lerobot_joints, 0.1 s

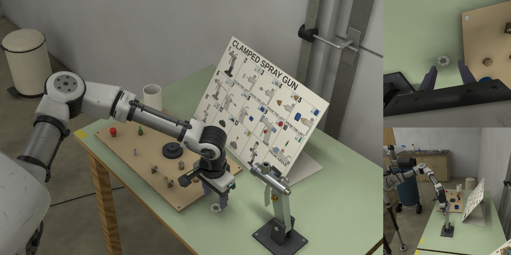R joints -30 104 107 103 -94 -68 -57, 743 -162 25, 12 -1 -99, 24 97 2, 51. Torso joints 631. Base. Camera -17 -603 1030, 63 43 -65, 56 -83 -1
{"j1.pos": -30.1, "j2.pos": 104.4, "j3.pos": 106.8, "j4.pos": 102.9, "j5.pos": -94.4, "j6.pos": -68.0, "j7.pos": -57.3, "grip.pos": 46, "t1.pos": 630.9, "forward.pos": 0.0, "left.pos": 0.0, "turn_left.pos": 0.0}

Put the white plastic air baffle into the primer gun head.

{"j1.pos": -27.9, "j2.pos": 102.0, "j3.pos": 106.3, "j4.pos": 97.5, "j5.pos": -99.3, "j6.pos": -71.7, "j7.pos": -48.7, "grip.pos": 46, "t1.pos": 631.0, "forward.pos": -0.1, "left.pos": 0.1, "turn_left.pos": 0.0}
